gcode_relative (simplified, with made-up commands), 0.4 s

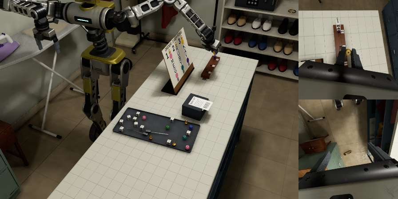R 357 -69 332, 0 0 -100, 0 100 0, 110. L -236 708 155, -53 19 -83, 34 94 0, 18. Base. Camera 1378 1019 1113, -69 -34 -64, -41 91 -4

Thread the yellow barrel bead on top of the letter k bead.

T2 G91 G1 X-54.9 Y-7.7 Z-0.6 A-0.8 B-2.7 C9.4 S12.4
